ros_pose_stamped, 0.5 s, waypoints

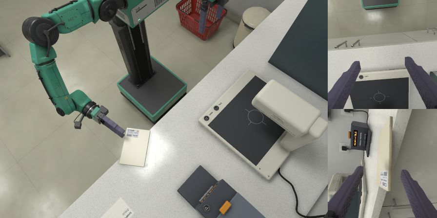R 412 -472 932, 96 16 -24, -22 -11 -97, 67. L 438 -5 1194, 0 0 -100, 0 100 0, 80. Camera 751 -511 1777, -31 25 -92, 71 70 -5
right_pose: {position: {x: 0.4116, y: -0.4721, z: 0.9319}, orientation: {x: -0.617, y: 0.488, z: -0.415, w: 0.457}}
right_gripper: {position: 0.0670}
left_pose: {position: {x: 0.4381, y: -0.0050, z: 1.1939}, orientation: {x: 0.001, y: -1.000, z: -0.001, w: 0.001}}
left_gripper: {position: 0.0800}

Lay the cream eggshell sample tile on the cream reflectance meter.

right_pose: {position: {x: 0.4240, y: -0.4776, z: 0.9328}, orientation: {x: -0.622, y: 0.474, z: -0.427, w: 0.454}}
left_pose: {position: {x: 0.4379, y: -0.0047, z: 1.1939}, orientation: {x: 0.000, y: -1.000, z: 0.000, w: 0.001}}
